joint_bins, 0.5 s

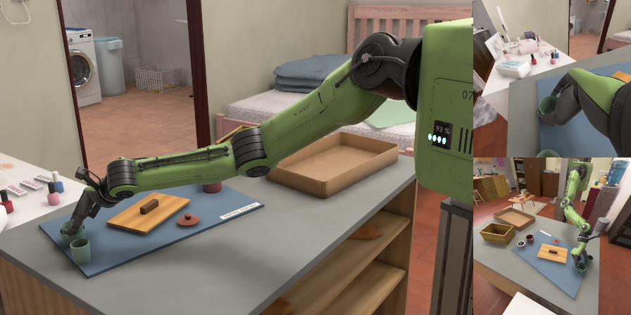R joints 21 48 54 -54 116, 509 -714 61, 58 -24 -78, -37 -93 0, 29, tips 16 16 125, 15 76 125, 6 45 63, -10 43 55. Torso joints 698. Base. Camera 753 397 608, -51 -79 -35, -83 56 -5

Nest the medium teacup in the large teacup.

128 128 127 129 128 38 128 127 129 128 129 128 128 128 128 128 128 128 128 128 128 128
